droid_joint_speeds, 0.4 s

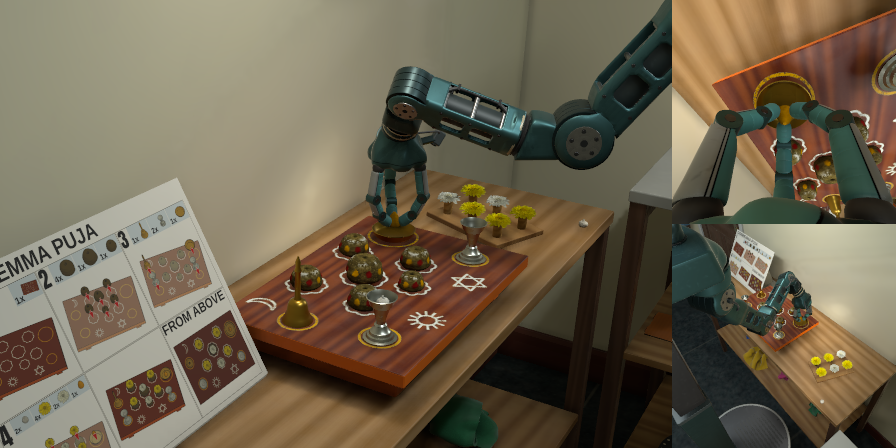R joints -24 28 80 -38 -94 -114, 538 131 105, 0 0 -100, -64 77 0, 14, tips 0 -14 153, 14 8 152, -14 8 152. Torso joints 697. Base. Camera -166 1531 763, 46 -79 -40, -86 -51 3

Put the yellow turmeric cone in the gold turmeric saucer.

[0.00, -0.03, -0.11, 0.01, 0.11, 0.08, 1.00, 0.000, -0.007, 0.004, 0.007, 0.002, 0.004, -0.009, 0.004, 0.006, 0.000, 0.000, 0.000, 0.000]
